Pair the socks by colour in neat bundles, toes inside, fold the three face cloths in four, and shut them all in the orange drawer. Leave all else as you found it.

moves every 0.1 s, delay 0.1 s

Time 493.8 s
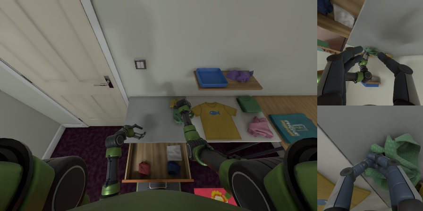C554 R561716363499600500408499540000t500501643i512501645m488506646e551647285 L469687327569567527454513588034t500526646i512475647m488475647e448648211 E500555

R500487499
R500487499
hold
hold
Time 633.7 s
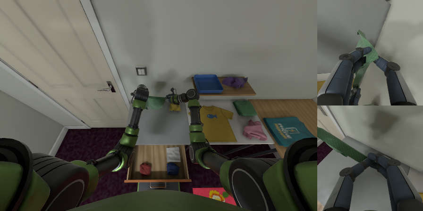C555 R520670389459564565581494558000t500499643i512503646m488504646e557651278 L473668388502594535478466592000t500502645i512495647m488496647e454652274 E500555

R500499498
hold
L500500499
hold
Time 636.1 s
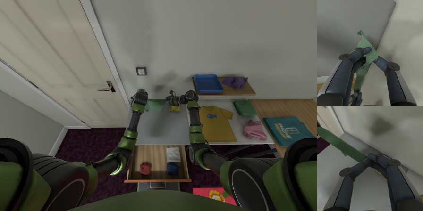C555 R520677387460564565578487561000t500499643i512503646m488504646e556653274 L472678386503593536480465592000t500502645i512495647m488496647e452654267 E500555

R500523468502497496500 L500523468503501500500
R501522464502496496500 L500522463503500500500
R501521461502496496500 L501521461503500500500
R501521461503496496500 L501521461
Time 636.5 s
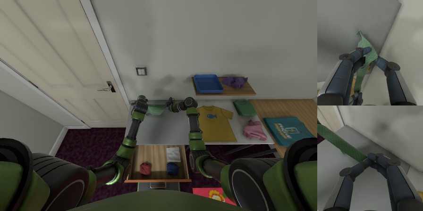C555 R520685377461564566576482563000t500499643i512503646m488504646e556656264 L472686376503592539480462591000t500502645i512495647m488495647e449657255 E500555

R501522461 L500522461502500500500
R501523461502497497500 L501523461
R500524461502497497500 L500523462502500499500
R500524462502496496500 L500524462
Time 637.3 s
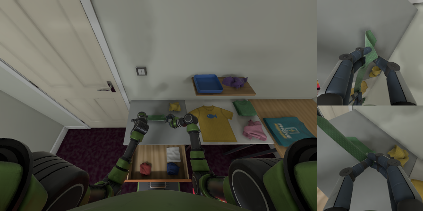C555 R520699354461564566569474567000t500499643i512503646m488504646e556658243 L472700354503590543480459589000t500502645i512495647m488496647e442657234 E500555

R501527463502496496500 L501526464502500500500
R501527464502496496500 L500527464502500500500
R500526464502496496500 L500526464503500500500
R500525464503496496500 L500526464503500499500
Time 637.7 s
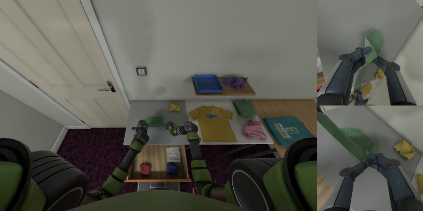C555 R521708343461564566566470569000t500499643i512503646m488504646e557657233 L473708343503589545480457588000t500502645i512495647m488496647e437656225 E500555

R501523466503495495500 L500523465503501499500
R501521468503495495500 L501521468503501499500
R501517473502496495500 L501517473
R501514478502497496500 L500514479502500500500
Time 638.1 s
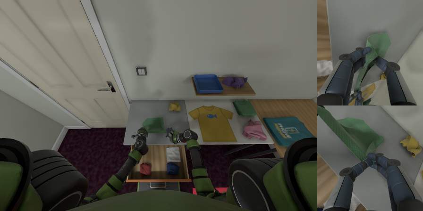C555 R521716332460564566561464571000t500499643i512503646m488504646e557656224 L473716332504588548480454586000t500502645i512495647m488496647e431653219 E500555

R501509486 L500508487
L500505493
hold
R500500499
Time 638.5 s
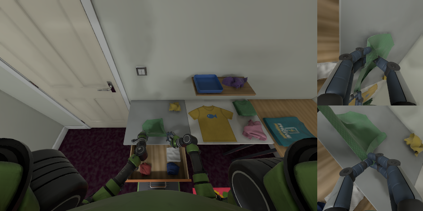C555 R521720327461564566557461572000t500499643i512503646m488504646e558655220 L473720327504587549480452586000t500502645i512495647m488496647e427652217 E500555

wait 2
L500499499
R500499500 L500498500
R499494505500500501500 L500494504499499500500
R498487510499501502500 L499488508498499500500
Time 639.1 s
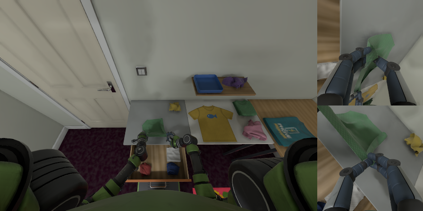C555 R521719327461564566558461572000t500499643i512503646m488504646e558655220 L473720327504587549480452586000t500502645i512495647m488496647e427652217 E500555

R497480517499503504500 L498480514497498500500
R497474523498505506500 L498474519495497500500
R496469527497506508500 L497469523494496500500
R495466530497507509500 L497466526493496500500
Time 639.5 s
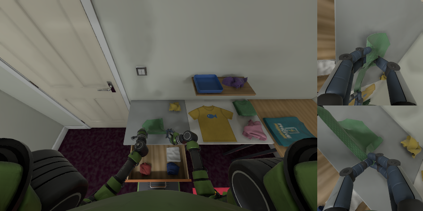C555 R520712334460563566563466570000t500499643i512503646m488504646e557656224 L472713332502589545477457587000t500502645i512495647m488496647e431653219 E500555

R494464532497507509500 L495464527493496500500
R492464533498507509500 L494464527493496500500
R489465533498503506500 L491465526495495500500
R486465534500499503500 L488466525498494500500
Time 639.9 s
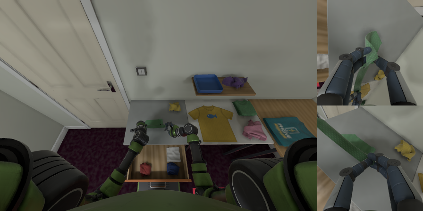C555 R518702343459562567570474566000t500499643i512503646m488504646e557657230 L470703340501592539473463589000t500502645i512495647m488496647e436655224 E500555

R483466535501495500500 L485467524499493500500
R481468534501494499500 L484468523500492500500
R480469534501494499500 L483468523500492500500
R480469534501494499500 L482468523500493500500
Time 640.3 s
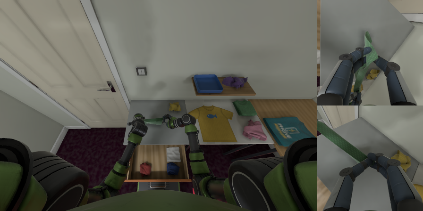C555 R513691354456561565567474569000t500499643i512503646m488504646e557658242 L466692348498593537466464587000t500502645i512495647m488496647e441657231 E500555

R480469534501493499500 L482468523500493500500
R480469534501493499500 L481469522500493500500
R478470534501493499500 L480471521500492500500
R476473533501493499500 L478474520501492500500
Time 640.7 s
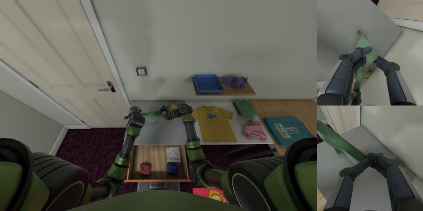C555 R505681367452561562561473574000t500499643i512503646m488504646e554656261 L459681356495593537458465584000t500502645i512495647m488496647e445658241 E500555

R472477531502493498500 L475477518501492501500
R468482530502493498500 L472482516501491501500
R463486527502492498500 L469486513500490501500
R460489526502491499500 L467490512500490500500
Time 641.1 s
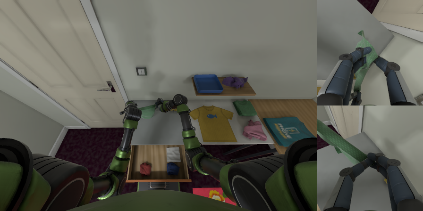C555 R497675376449562560555470578000t500500643i512503646m488504646e551654271 L451675361492593537452464580000t500502645i512495647m488496647e447658246 E500555

R458491525502491499500 L465492511500490500500
R457493525502491499500 L464493510500490500500
R457493524502491498500 L464494510500490500500
R457493524502491498500 L464494509500490500500
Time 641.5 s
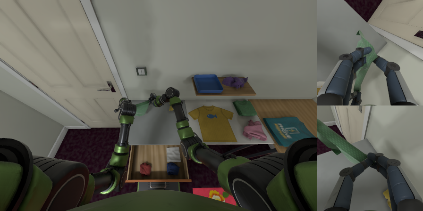C555 R483672384444561555547468583000t500500643i512503646m488504646e546648284 L440673365488593535443464574000t500501645i512495647m488496646e447658251 E500555

R458493524502491498500 L465493509501490500500
R458493524502491499500 L465494509500489501500
R460493522502491499500 L467494509500490501500
R464494520502492499500 L470494508500490501500
